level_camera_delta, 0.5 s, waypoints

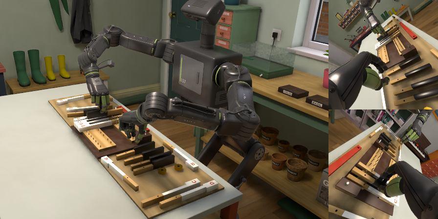R -243 582 1334, 0 100 -3, 55 -3 -83, 7, tips 15 36 125, 23 58 125, 6 58 126, -10 43 56, -22 42 51. L -83 555 1041, -11 98 16, 62 19 -76, 19, tips 15 -30 124, 24 -64 126, 6 -64 126, -10 -40 66, -21 -39 60. Base. Camera 675, 1 40 92, 100 -4 0

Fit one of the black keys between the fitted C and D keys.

R499507500500500500493t501516494i499492497m500493496r500500500l501500500 L500500500500500500499t500500500i500499500m500500500r500500500l500500500 B500500500
